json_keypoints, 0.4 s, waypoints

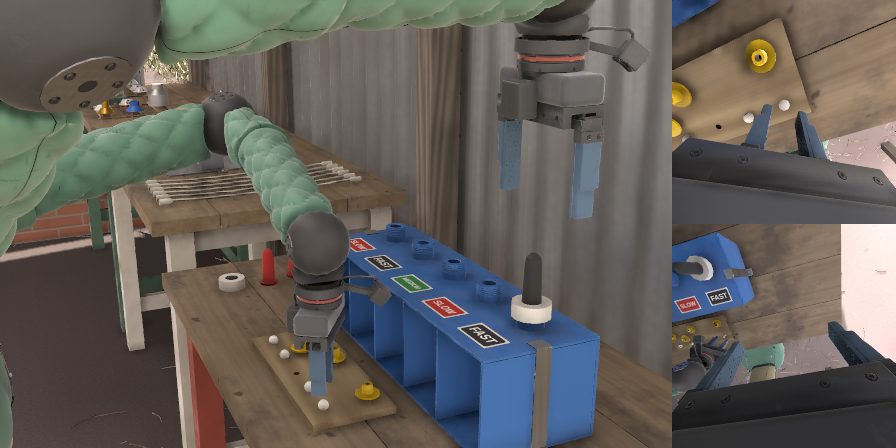R 721 -439 399, 0 0 -100, 0 -100 0, 110. L 594 -118 58, 0 0 -100, -57 -82 0, 32. Base. Camera 237 -1101 611, 35 89 -29, 93 -37 -2
{"right": {"points": [721.2, -439.3, 519.4, 721.0, -374.1, 399.5, 721.0, -504.1, 399.2]}, "left": {"points": [593.6, -118.3, 177.9, 579.4, -139.3, 57.8, 608.8, -96.7, 58.1]}, "base": [0.0, 0.0, 0.000]}

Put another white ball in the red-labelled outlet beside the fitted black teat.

{"right": {"points": [721.5, -439.2, 519.2, 721.2, -374.0, 399.3, 721.3, -504.0, 399.1]}, "left": {"points": [593.6, -119.0, 146.5, 579.3, -139.9, 26.4, 608.8, -97.3, 26.6]}, "base": [0.1, 0.0, 0.000]}
